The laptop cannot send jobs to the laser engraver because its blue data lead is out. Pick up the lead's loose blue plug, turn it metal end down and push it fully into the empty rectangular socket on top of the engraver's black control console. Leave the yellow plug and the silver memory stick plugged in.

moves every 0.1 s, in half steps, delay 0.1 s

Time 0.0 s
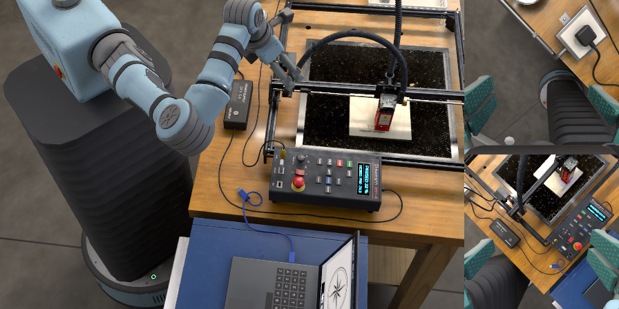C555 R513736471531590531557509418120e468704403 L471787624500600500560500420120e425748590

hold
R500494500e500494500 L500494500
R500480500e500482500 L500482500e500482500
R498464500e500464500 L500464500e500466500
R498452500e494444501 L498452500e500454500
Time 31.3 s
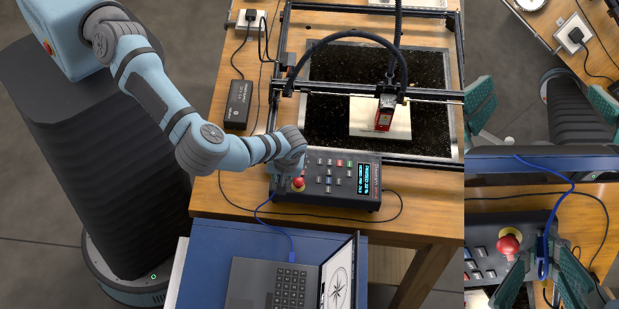C555 R515811441495598520402491517011e474722404 L470768624500600500560500420120e425729590

hold
hold
R500502500498500498507
R500502500496498499500
R500502498494498499500
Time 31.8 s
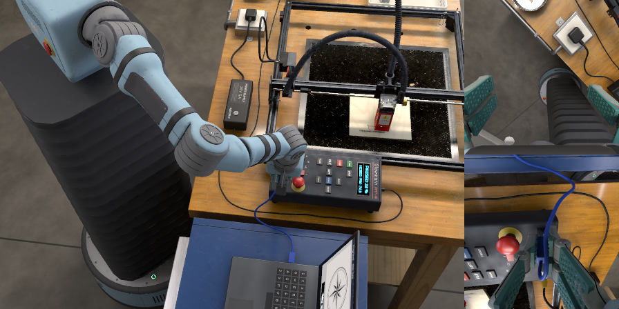C555 R515811441495598520402492517011e474722404 L470768624500600500560500420120e425729590

R499504496496498499500
R499504494495498497500
R498506492493498497500
R496506491489498498500
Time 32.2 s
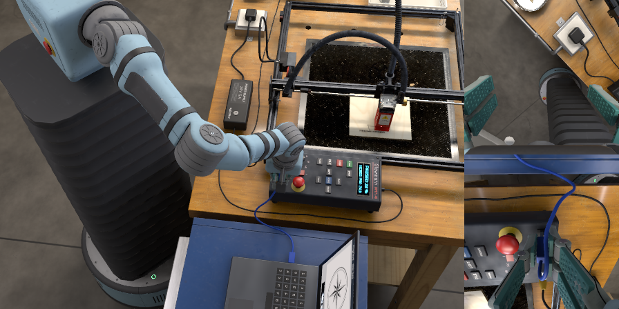C555 R515811441497599516401494515011e474723404 L470769624500600500560500420120e425729590

R498508488489498498500
R497508486489498498500
R497510486489500498500 L501498496
R497508486491500498500
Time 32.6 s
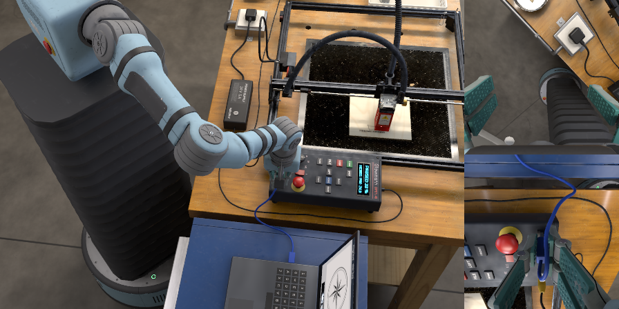C555 R515811441499600510401497514011e474724404 L470769625500600500560500420120e425729590

R498508488494500499490
R498508490
R498504492496500501500
R498504492496500501500 L501498496
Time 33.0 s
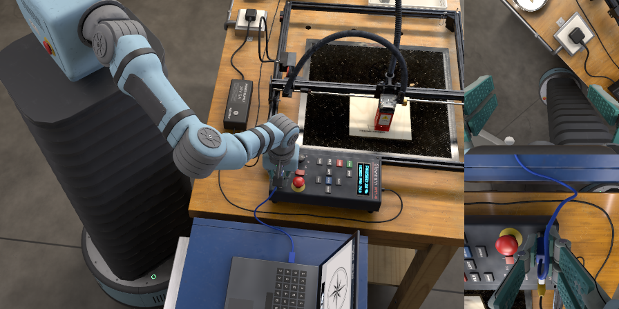C555 R515811441500600506401500514011e473726404 L470769624500600500560500420120e425729590

hold
hold
hold
R498504490
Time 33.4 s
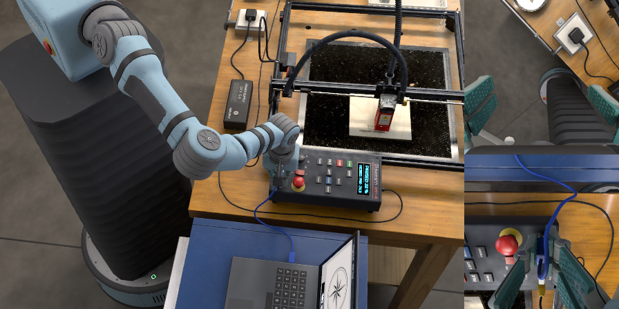C555 R515811441500600505401500514011e473727404 L470769624500600500560500420120e425729590

hold
hold
R499502496
R500500498498500500510
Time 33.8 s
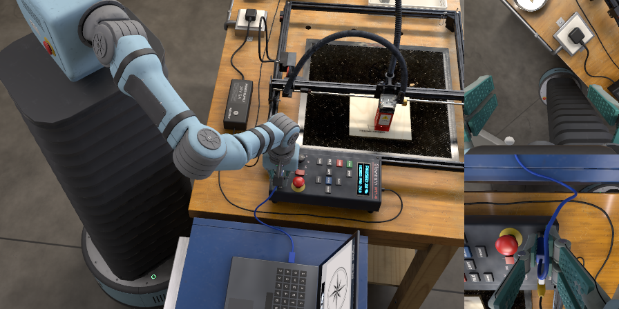C555 R515811441500600505401500514011e473726404 L470769624500600500560500420120e425729590

R500500500
hold
hold
hold
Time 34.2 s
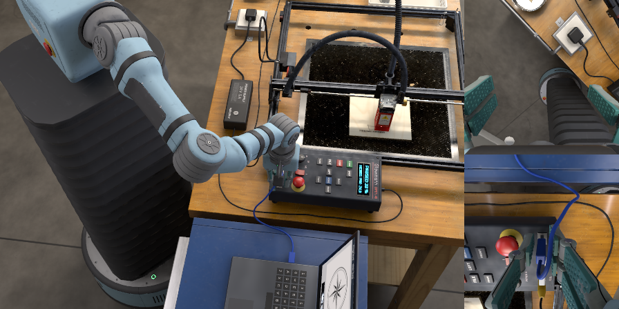C555 R515811441500600505401499514021e472728404 L471768623500600500560500420120e425729590

R499500504494500501500
R499500506490500502500
R502502508486500501500
R502502508484500501500
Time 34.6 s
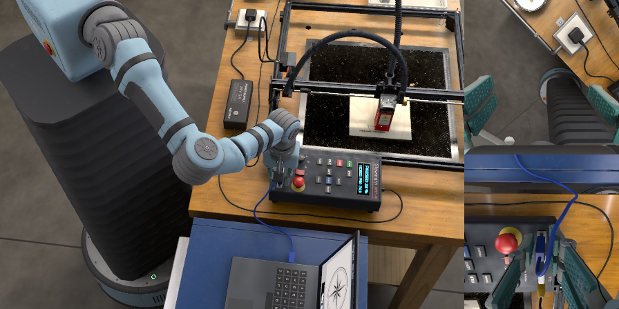C555 R515811442499600500401499514021e471733405 L471768624500600500560500420120e425729590

R500500508
hold
hold
R500500500
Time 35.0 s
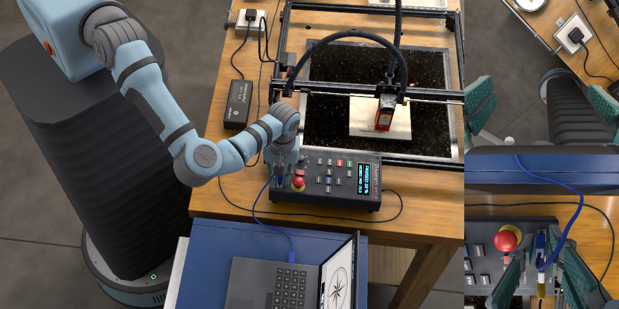C555 R515811443499600494401500514021e470741409 L471768624500600500560500420120e425729590

R500500500498500500500
R500500500490500502500
R500500502484500501500
R501500504484500501500
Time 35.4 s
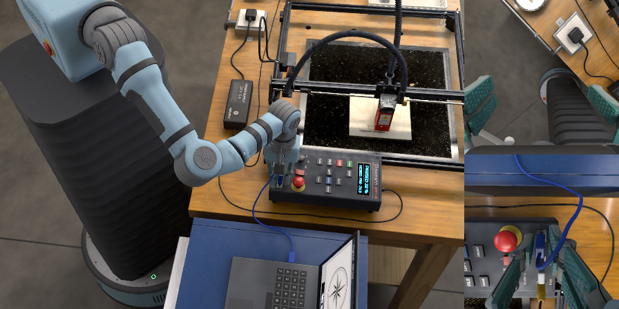C555 R515811443498599490401499514021e470744411 L471768624500600500560500420120e425729590

R501500504486500501500
R499500504
hold
hold
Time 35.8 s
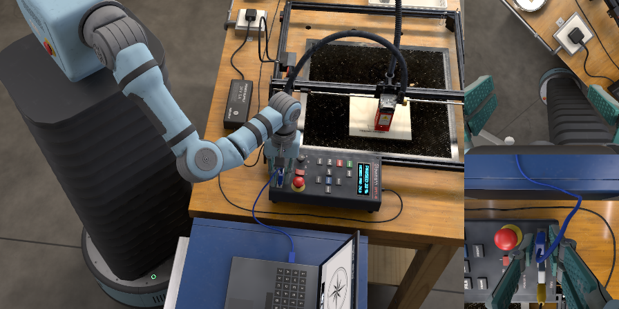C555 R515812444497598482401500514021e470752416 L471769624500600500560500420120e425729590

R500500498500500500479
hold
hold
hold
hold
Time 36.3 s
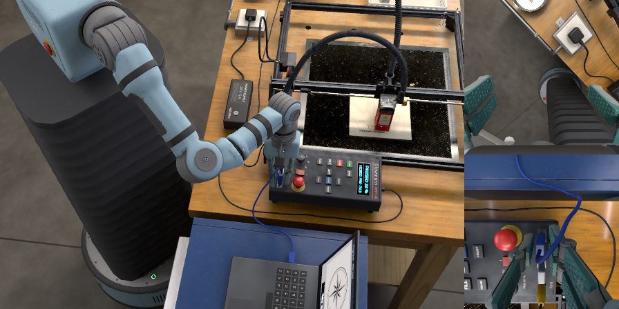C555 R515812444497598482401500514021e470752417 L471768624500600500560500420120e425729590

hold
hold
hold
hold
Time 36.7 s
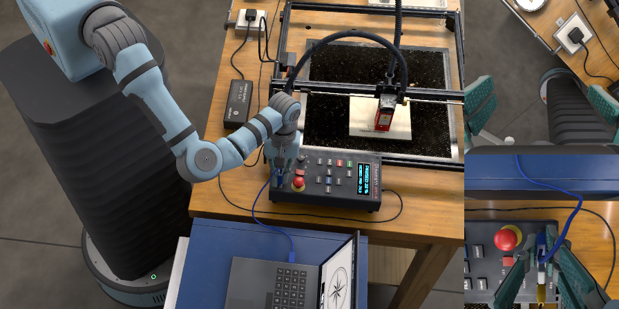C555 R515812444497598482401500514011e470752417 L471768624500600500560500420120e425729590

hold
hold
R500500498508500498500
R499500496518500496500
R499500494520500496500
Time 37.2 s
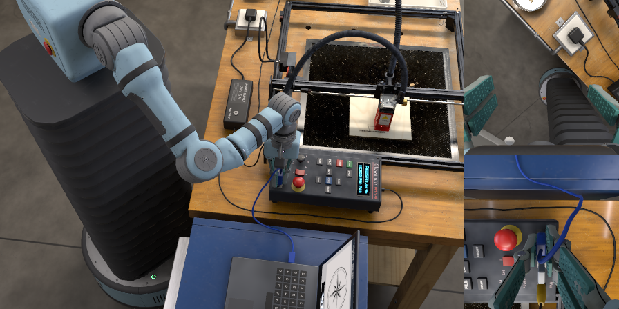C555 R515812443498599485401500514011e470750415 L471768624500600500560500420120e425729590

R499502494516500499500
R499502496512500500500
R499502496508500498500
R500502498502500500500
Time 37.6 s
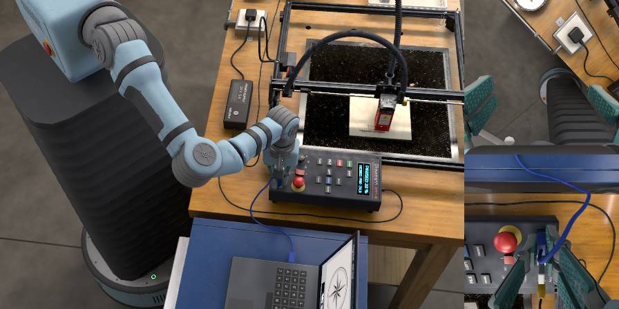C555 R515812442500600499401500514011e470737407 L470768624500600500560500420120e425729590

hold
hold
hold
R500508498
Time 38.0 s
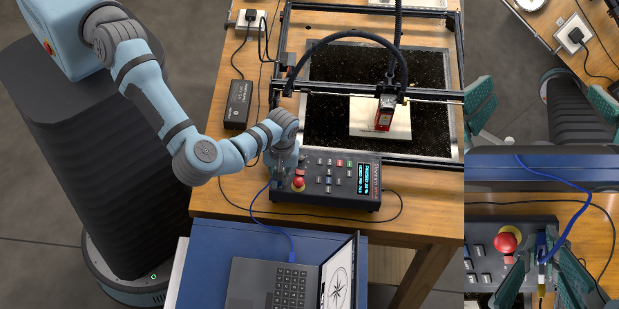C555 R515812442500600500401500514011e471735406 L471768624500600500560500420120e425729590

R500512498
R500516498
R500516498502500500500
R500512498
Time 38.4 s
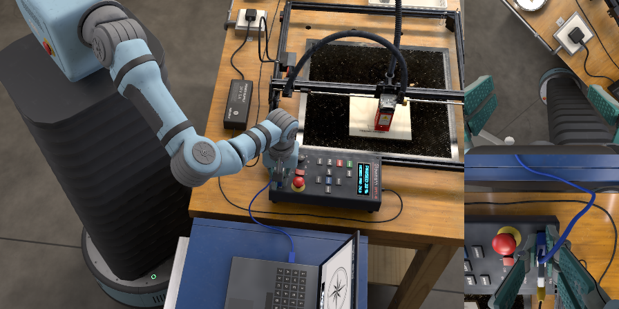C555 R515813442501600500401501514011e470737407 L470768624500600500560500420120e425729590

hold
R500506498
R500502498
R500500498
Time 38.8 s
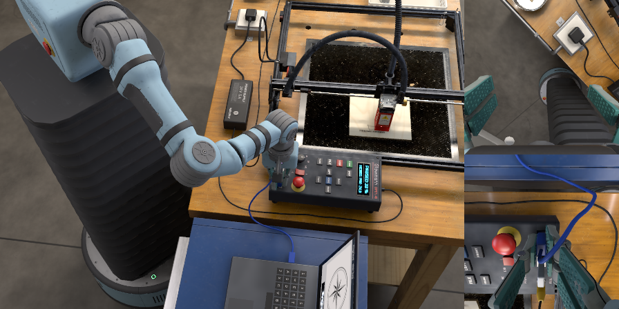C555 R515813442501600501401501514011e470736406 L470768624500600500560500420120e425729590

R500498498
R500496498
hold
hold
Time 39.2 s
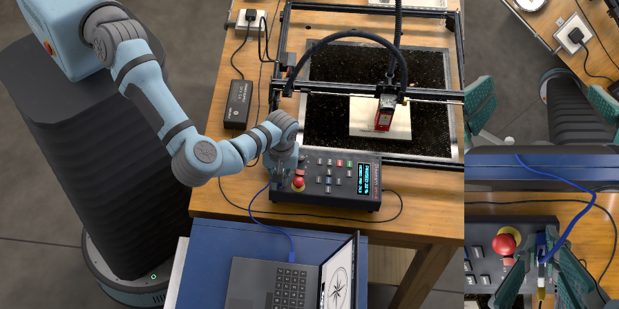C555 R515813442501600501401500514011e470735406 L471768624500600500560500420120e425729590

R500500498
R500504498
hold
hold
R500502498
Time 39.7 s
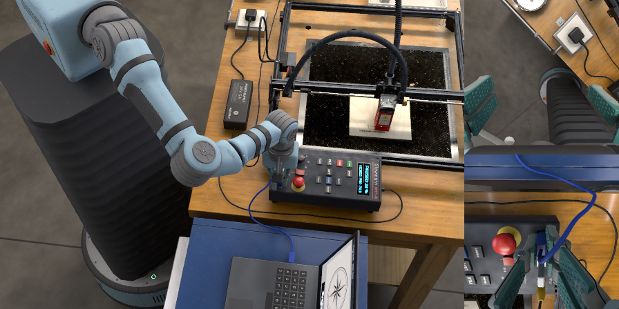C555 R515813442501600501401501514011e470736406 L470768624500600500560500420120e425729590

R500500498500500500516
hold
hold
hold
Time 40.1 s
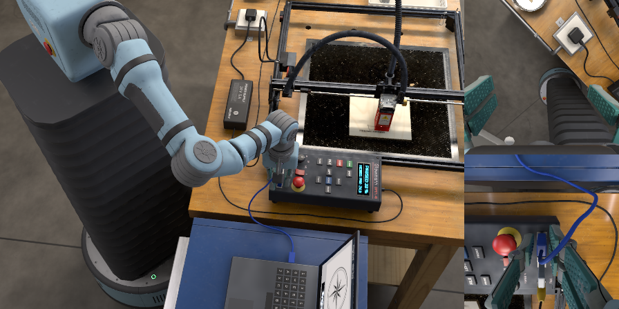C555 R515813442501600501401501514027e470735406 L471768624500600500560500420120e425729590

R500498502498500500500
R501486506496500501500
R500472508495500503506
R501468516
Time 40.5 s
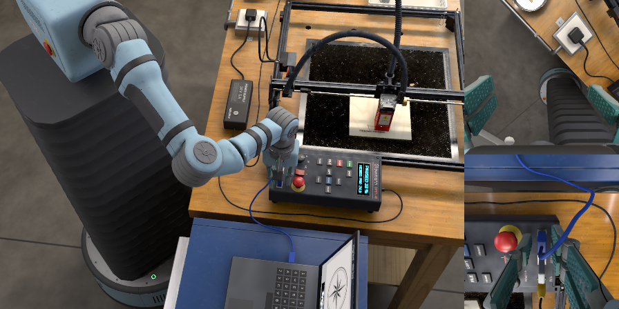C555 R515811443501600499401501514027e471736406 L471768624500600500560500420120e425729590

R502466522498500500510
R507464525500500500500
R513460526500500500504
R525456521
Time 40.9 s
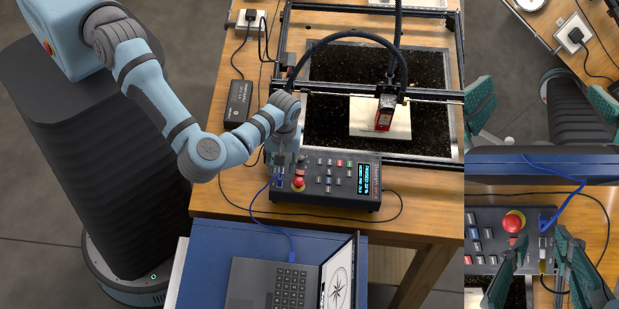C555 R516803447500600498401500514040e473735408 L471768624500600500560500420120e425729590

R538448517500500500503
R542448508
R537454503
R523472501500500500500
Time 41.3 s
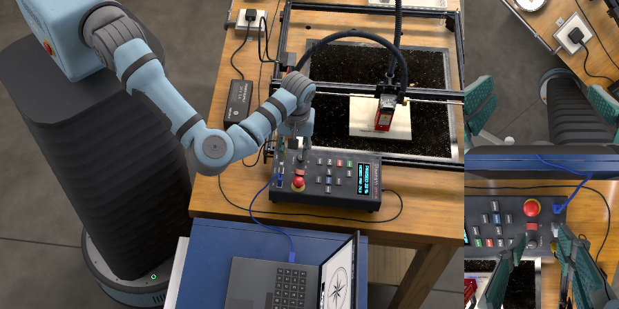C555 R524792450500600498401500514045e477738413 L471768624500600500560500420120e425729590

hold
hold
hold
hold
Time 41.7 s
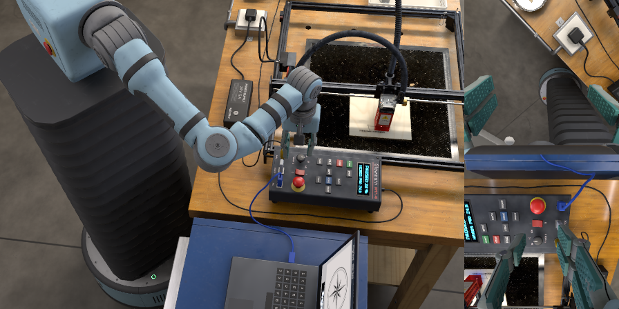C555 R526790450500600498401500514045e479739415 L471768624500600500560500420120e425729590

hold
hold
hold
hold
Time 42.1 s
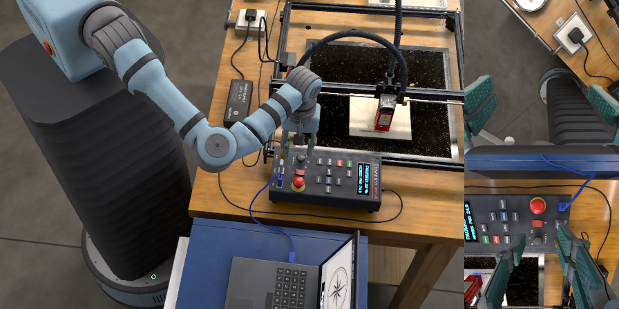C555 R526790450500600498401500514045e479739415 L471768624500600500560500420120e425729590

hold
hold
hold
hold
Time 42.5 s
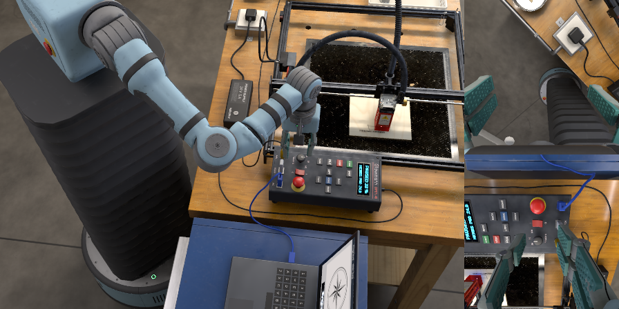C555 R526790450500600498401500514045e479739415 L471768624500600500560500420120e425729590

done
